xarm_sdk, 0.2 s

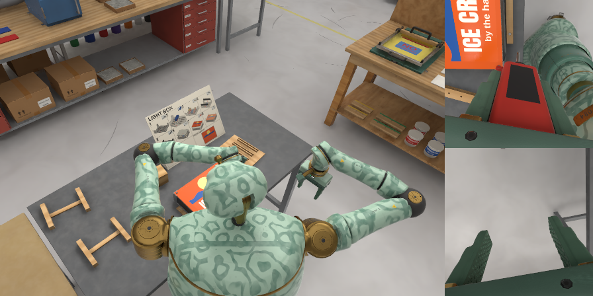R 319 -312 310, -1 1 -100, 72 69 0, 66. L 334 9 272, 0 0 -100, -86 -51 0, 42. Base. Camera -389 95 1305, 68 -6 -73, -3 -100 5
right.set_servo_cartesian([319.5, -311.7, 310.4, -180.0, -0.5, 133.9])
right.set_gripper_position(513)
left.set_servo_cartesian([334.0, 8.5, 272.0, -179.9, 0.1, -59.5])
left.set_gripper_position(324)
base.move(0.0, 0.0, 0.0)

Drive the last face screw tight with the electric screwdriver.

right.set_servo_cartesian([320.1, -312.1, 310.1, -180.0, -0.6, 133.9])
left.set_servo_cartesian([334.7, 8.0, 272.6, -180.0, 0.2, -59.5])
left.set_gripper_position(247)
base.move(-11.6, 15.5, -0.9)
